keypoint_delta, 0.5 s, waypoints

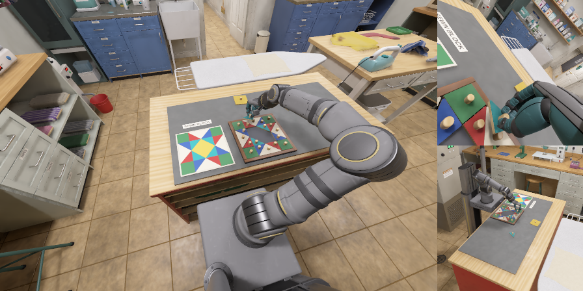R 155 498 538, -1 100 3, -42 -3 91, 7, tips 13 30 104, 18 50 105, 3 50 105. Base. Head -14 54. Camera 574, 0 81 58, 100 0 0

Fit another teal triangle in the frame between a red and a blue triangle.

R566502425500499511493500487t500503499i500498499m500499499 B500500500
